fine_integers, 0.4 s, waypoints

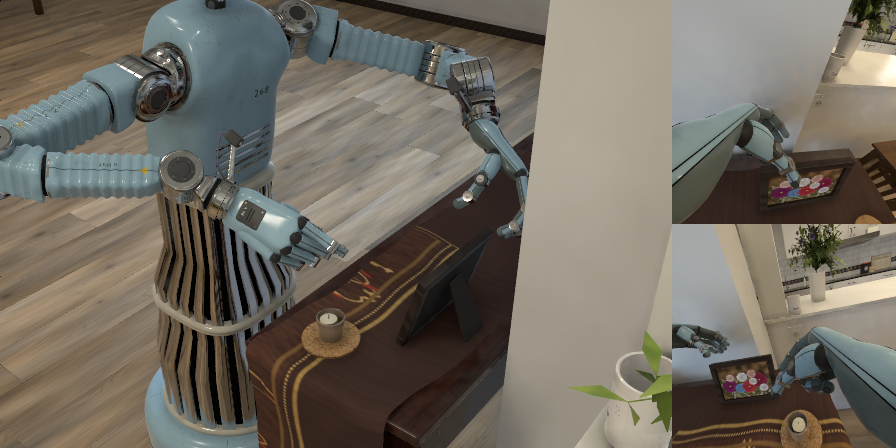R 489 -190 195, 13 76 -64, 98 -18 0, 13, tips 17 63 127, 16 116 128, 7 69 82, -9 63 72, -20 61 62. L 641 27 195, -21 -69 -69, -96 0 29, 70, tips 16 -45 128, 25 -132 127, 7 -132 127, -11 -133 123, -27 -136 107. Camera 1172 -971 875, -55 65 -53, 77 64 -2
48912,-18970,19530,-18685,-15622,-8706,1330,1723,6256,12706,1634,11568,12759,656,6904,8153,-940,6271,7217,-2030,6054,6215,64066,2666,19532,17741,-15790,4293,7019,1578,-4527,12828,2488,-13213,12689,655,-13178,12702,-1148,-13310,12280,-2712,-13571,10653

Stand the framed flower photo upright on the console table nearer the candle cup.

48892,-18981,19535,-18694,-15617,-8708,1398,1697,6161,12700,1635,11588,12762,664,6935,8204,-950,6245,7123,-1990,6074,6175,61364,4403,24302,17714,-15811,4252,6895,1583,-4583,12735,2484,-13236,12687,650,-13190,12684,-1143,-13334,12278,-2712,-13603,10644
